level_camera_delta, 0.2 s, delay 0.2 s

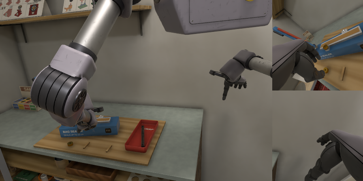R 435 398 961, 2 94 34, 68 -26 69, 96, tips 15 -12 123, 26 105 124, 5 106 125, -16 106 122, -40 102 103. L -309 443 806, -25 96 15, 45 25 -86, 34, tips 15 -22 124, 23 -71 125, 5 -71 125, -11 -40 66, -27 -37 59. Base. Camera 570, -3 34 94, 100 9 0

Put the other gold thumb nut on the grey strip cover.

R500500500 L452537487517460500501t500500500i500500500r500500500l500500500 B500500500
